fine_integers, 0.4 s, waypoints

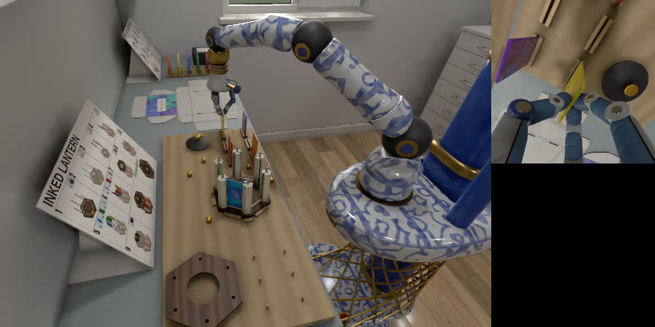R 480 -417 137, -2 0 -100, 100 3 -2, 0, tips 0 -11 146, 6 4 146, -5 4 146. Base. Camera 584 487 639, -17 -75 -64, -98 19 3
47967,-41674,13728,-21766,-22452,253,0,0,-1052,14629,584,391,14609,-504,390,14599,0,0,0

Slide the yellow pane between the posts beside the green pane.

48276,-37865,19513,-23271,-20802,398,784,0,534,13753,-1287,-693,13257,1380,-795,13226,8,-15,0
